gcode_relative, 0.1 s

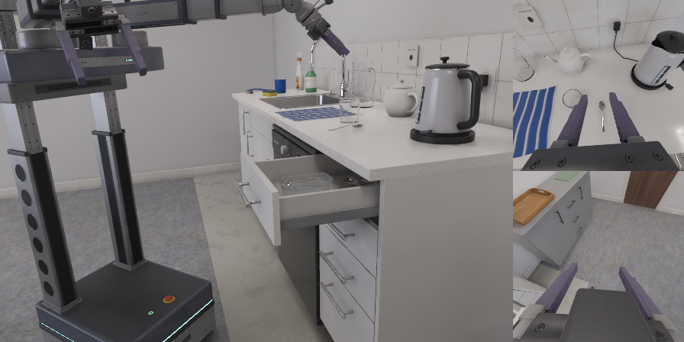R 756 -478 412, 65 -29 -70, -47 -88 -8, 80. L 771 467 413, 52 49 -70, 69 -72 0, 41. Camera 1278 -881 428, -53 80 -29, 84 54 -6

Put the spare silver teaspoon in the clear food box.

T1 G91 G1 X0.2 Y0.2 Z-8.8
T2 G91 G1 X-0.1 Y-0.1 Z-8.8
